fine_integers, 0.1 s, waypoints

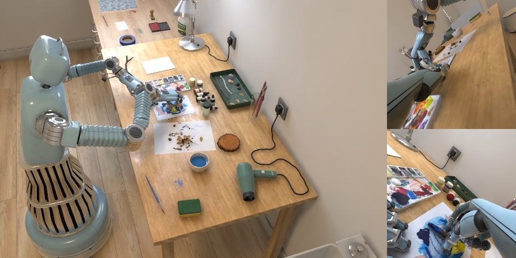R 676 109 772, 0 0 -100, 97 23 0, 32, tips 16 65 127, 26 114 127, 7 114 127, -9 63 72, -21 61 63. L 511 250 729, 2 -1 -100, -64 77 -2, 54, tips 57 -140 60, 29 -204 87, 5 -218 91, -20 -206 88, -44 -175 77. Camera 285 -1322 2117, 24 66 -72, 95 -31 3
67553,10901,77231,-19496,-24634,-19,3201,1636,6500,12661,2568,11351,12737,700,11352,12739,-909,6286,7180,-2063,6081,6256,51073,25015,72932,-10712,29420,-259,5404,5686,-14044,6038,2903,-20432,8696,461,-21764,9123,-1972,-20621,8757,-4430,-17528,7678

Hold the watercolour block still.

67562,10934,76958,-19508,-24630,-24,3246,1629,6489,12700,2568,11438,12739,696,11434,12740,-921,6276,7183,-2006,6070,6222,50945,25189,72766,-10741,29518,34,5154,5729,-14041,6111,2925,-20370,8646,451,-21273,9907,-1988,-20607,8796,-4438,-17520,7690
